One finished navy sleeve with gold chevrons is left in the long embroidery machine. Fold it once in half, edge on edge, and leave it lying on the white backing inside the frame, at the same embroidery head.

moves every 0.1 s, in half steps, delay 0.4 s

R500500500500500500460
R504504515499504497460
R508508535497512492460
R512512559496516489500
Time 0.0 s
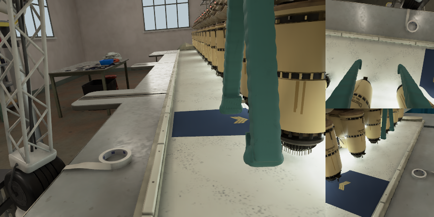C518 R532545345500600500508500600190e418436404

R519516577496518489500
R522520590499518488460
R521522596499516488460
R520524602499516488460
R522526603500516487460
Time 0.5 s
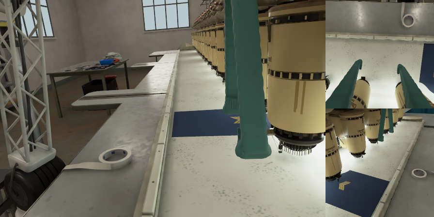C518 R536548359506600495521503598174e411435410

R521526601500516487460
R520528602502516487460
R520528602502518487460
R521528601502518487460
R521530601501516489460
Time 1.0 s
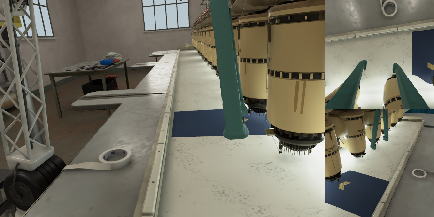C518 R542555386515598489537505593129e401433418

R521532601501516489460
R523532600502516487460
R523536600502516490467
R523538600502516490500
R524540598501516489500
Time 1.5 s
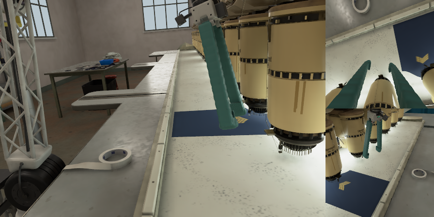C518 R548563413523596481552504585084e399433422

R523534586502512490500
R523534573503508495500
R518526555504504497500
R514522540
R508510521
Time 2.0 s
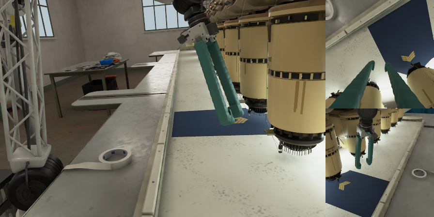C518 R554572437528593475564501577056e407434428

R505504509
hold
hold
hold
R501502498
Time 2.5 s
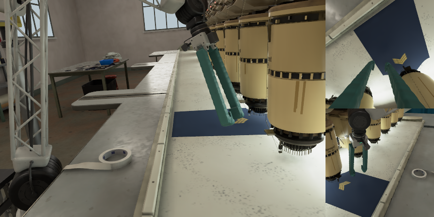C518 R557576446529593475565500576056e413435431

R502506496
R504510495
R504510495
R504510495
R504508497501500498500
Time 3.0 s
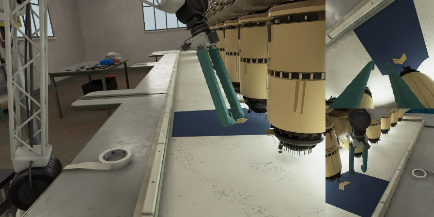C518 R558577446529593476565499576056e413435431

R504510497
R504510495
R504510497
R501508498
R500510500
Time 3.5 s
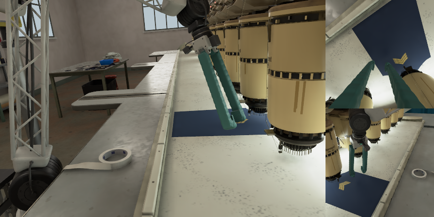C518 R559580445529593476565499576056e414435431

R500510500
R500510500
R500508500
R500510500
R500510500
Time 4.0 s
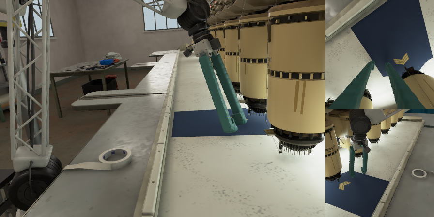C518 R559583444529593476565499576056e416435431

R500500500
hold
hold
hold
hold
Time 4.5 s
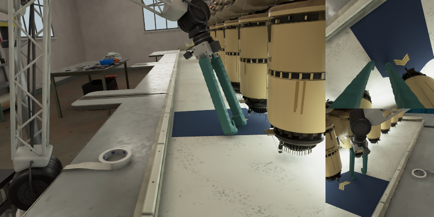C518 R559584445529593476565499576056e417436432

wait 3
R501504498
R500504491
R499504484
R499504471
R497504459
R496504447
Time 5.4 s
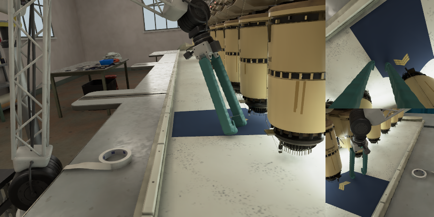C518 R559584444529593476565499576055e416436431

R496506438
R497506428
R495504422
R496504420
R495504422
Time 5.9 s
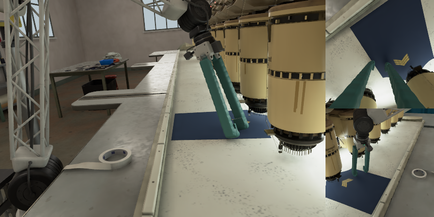C518 R558584433529593477565499576055e413435428

R495504427
R496504429
R496504438
R496504447
R498506462
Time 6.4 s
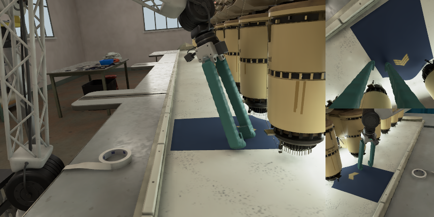C518 R557584413529593478565498576055e409434424

R499504473498500499491
R502504487
R504504497500500500482
R506504505
R507504508501502498476
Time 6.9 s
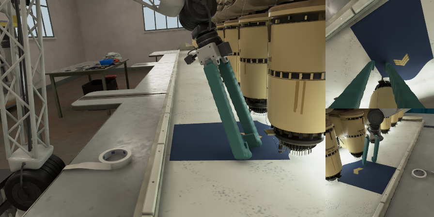C518 R556584401529593477565499576055e408434422

R507504508
R507504508501500498482
R509504509
R509504509501500498490
R508506511500500500491
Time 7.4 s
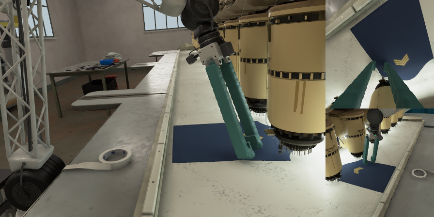C518 R557584401529593477565499576032e409434422

R508506511500500500493
R507504508501500498495
R508504506
R506506505
hold
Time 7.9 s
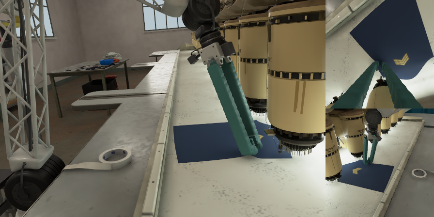C518 R559584404529593476565499576005e411434422

hold
hold
R499498497
R499496493
R496488489
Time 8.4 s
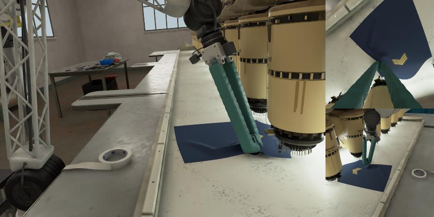C518 R560584405529593477565499576000e412435423

R494480488
R495472491
R498470495
R500472500
R501478503
R500488504
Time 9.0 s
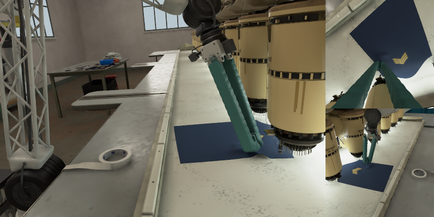C518 R559580403530593477565498576000e409434422

hold
hold
hold
R501494503497494501500
R502486510493488501500
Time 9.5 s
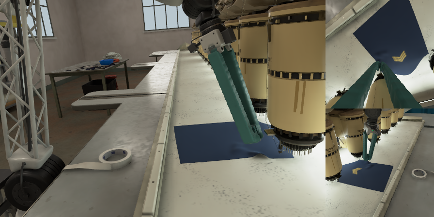C518 R559575403530593477565498576000e407434422

R501482516491486500500
R501482521492484498500
R502484519494484499500
R501488516494486499500
R500494509496492500500
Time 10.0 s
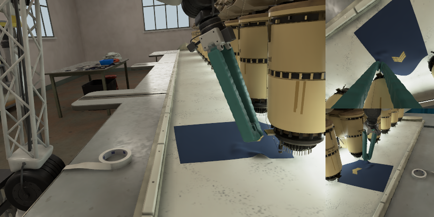C518 R560573405530592475560501580000e406434422

hold
hold
R497504492504492502540
R494506484505482504540
R492508474505478504540
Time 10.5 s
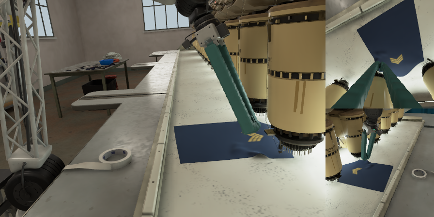C518 R560570409534590473551506586000e403433423

R490512469504480502540
R492520465504480502540
R497526465503480504540
R507534472504480506536
R511536485503480504500
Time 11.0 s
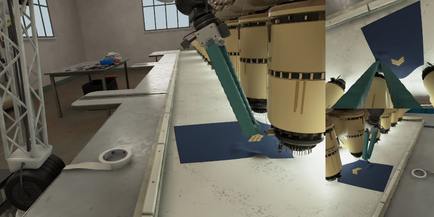C518 R558572404535592482539504592008e400433421

R512534494503482504500
R507526499503484504500
R504520500501490503500
R502512501
hold
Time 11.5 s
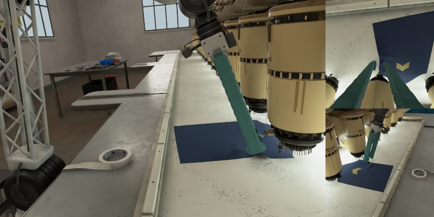C518 R560581398534594492520501598052e405434419

hold
hold
hold
R508500502
R513498500
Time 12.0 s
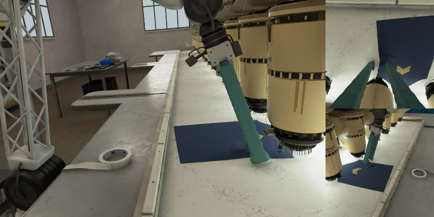C518 R560584398533594494516501599052e408434418

R512500499
R504502500500500500491
R500504504
R499502506501500498482
R500500509
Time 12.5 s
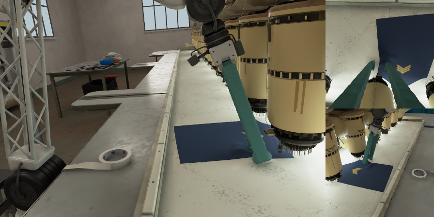C518 R562584398533594494516501599052e410434418

R500500509500500500482
R502500510
R503500508500500500490
R501500507
R501500507500500500488
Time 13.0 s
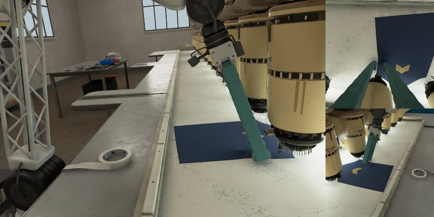C518 R562584400534594494516500599027e409434418

R501500507
R501500507500500500488
R500500509
R502500510
hold
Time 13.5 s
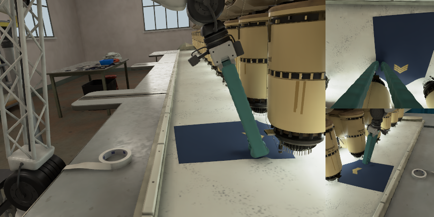C518 R563584402533594494516501599007e410434419

hold
hold
R499496502
R497490501498500499500
R497484501496500498500
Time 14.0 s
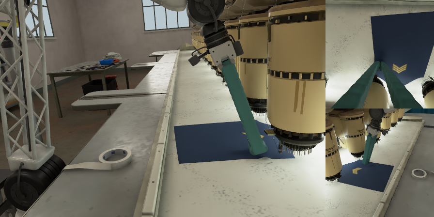C518 R563584403533594494516501599000e410434419

R496478503497500496500
R496474505497500496500
R495472506496500498500
R498478508496500498500
R499484506
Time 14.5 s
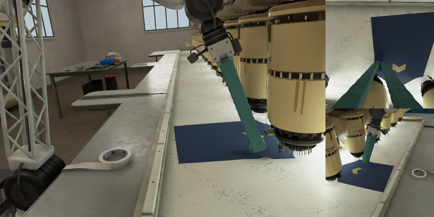C518 R563580404535593492516502599000e407434419

R498490504498500499500
hold
hold
hold
R498504499503514499540
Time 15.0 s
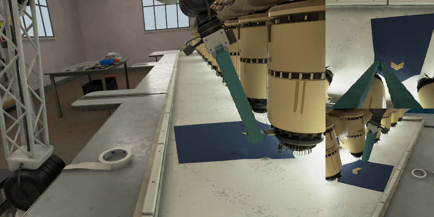C518 R562575406536593489516505599000e403433420

R499508497503528499540
R501508498503534499540
R501508498504534500540
R500508496505534498540
R500510496504532497540
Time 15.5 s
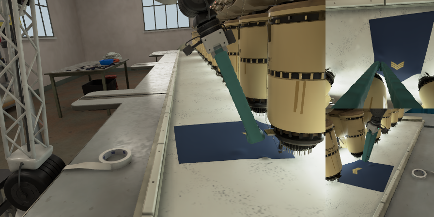C518 R562577405535593486529503596002e404433421

R502516496503524499534
R506526496502512501500
R506524496500504500500
R504518497
R501512498
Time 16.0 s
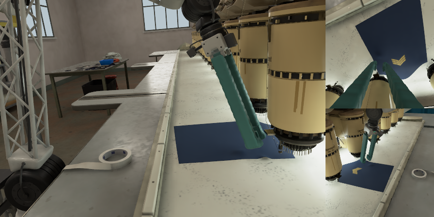C518 R562580404532593480554500584045e409434422

R501510498
R500506500
hold
hold
hold
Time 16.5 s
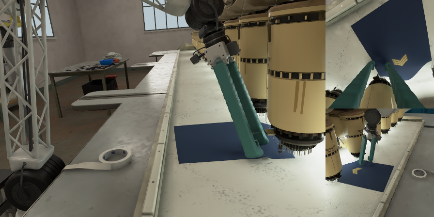C518 R563584404532593480555500584056e412435422

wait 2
R501504503500500500490
R502504505500500500490
R506504507500500500490
R506506507
R505506509500500500490
R503506508500500500490
R505506509500500500490
R506506507500500500490
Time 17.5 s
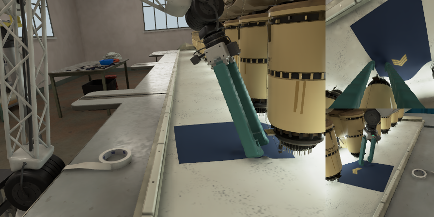C518 R564584405531593479555500584046e413435422

R504506506500500500490
R504506506500500500490
R506506507500500500490
R506506507500500500490
R504506506500500500490
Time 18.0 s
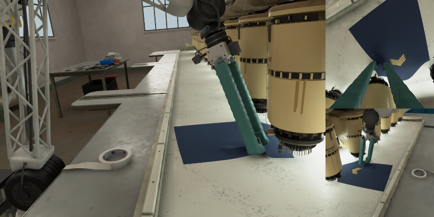C518 R565584407531593479555500584029e414435422

R504504506500500500493
R504506506500500500495
hold
hold
hold
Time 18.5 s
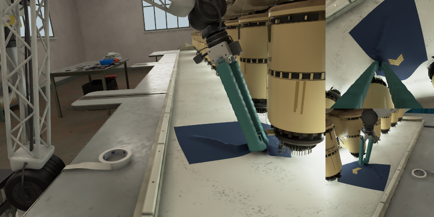C518 R566584409531593479555500584006e415435423

hold
R500496500496492500500
R499492502489484499500
R498482504487478498500
R497470507487476498500
R494458513486476498500
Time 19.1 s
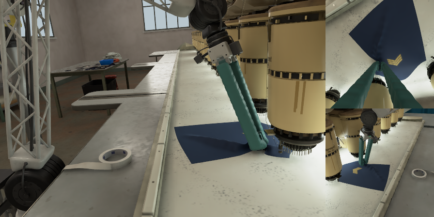C518 R567583409532592479552502586002e415435423

R495452520486476498500
R494444531487476498500
R494440537487478498500
R494448550487476498500
R495462562487476498500
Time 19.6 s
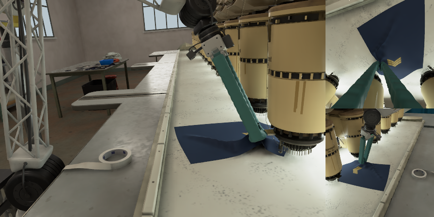C518 R566575412538589475534512593002e407434424

R496476569486476498500
R499490572487476498500
R500500569487476498500
R500508560489476499500
R501512549489474499500
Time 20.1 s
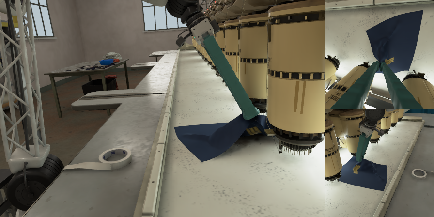C518 R564563429546584472511526596002e398433425

R501512536489476499500
R500508520494486499500
hold
R500498500502498501500
hold
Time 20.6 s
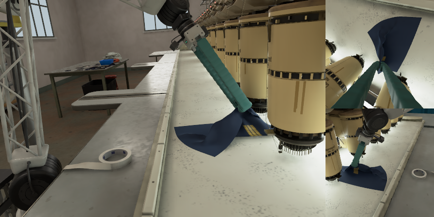C518 R565565442553580472492538592002e398433426

R500500500
hold
hold
hold
hold
